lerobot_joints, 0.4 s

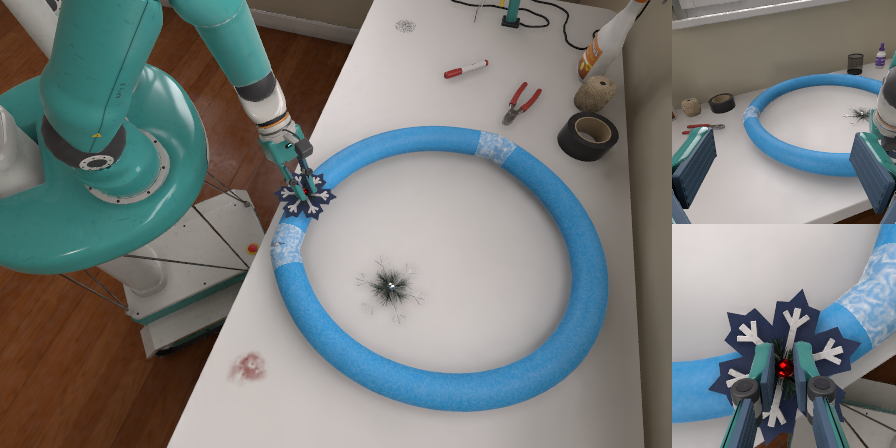R joints 2 27 142 89 -48 159, 359 -318 88, 11 -48 -87, -97 -24 0, 14. L joints -4 14 146 116 58 0, 419 0 333, 48 -87 -7, -87 -47 -17, 96. Torso joints 507. Camera 230 -723 722, 21 42 -88, 89 -45 -1
{"right_j1.pos": 1.6, "right_j2.pos": 27.0, "right_j3.pos": 142.0, "right_j4.pos": 89.5, "right_j5.pos": -47.9, "right_j6.pos": 159.0, "right_grip.pos": 15, "left_j1.pos": -3.8, "left_j2.pos": 13.8, "left_j3.pos": 145.8, "left_j4.pos": 116.0, "left_j5.pos": 58.1, "left_j6.pos": -0.2, "left_grip.pos": 100, "t1.pos": 506.8}

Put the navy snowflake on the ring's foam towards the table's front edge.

{"right_j1.pos": 1.8, "right_j2.pos": 27.0, "right_j3.pos": 142.0, "right_j4.pos": 89.4, "right_j5.pos": -47.9, "right_j6.pos": 158.9, "right_grip.pos": 42, "left_j1.pos": -3.8, "left_j2.pos": 13.8, "left_j3.pos": 145.7, "left_j4.pos": 116.0, "left_j5.pos": 58.1, "left_j6.pos": -0.1, "left_grip.pos": 100, "t1.pos": 506.7}
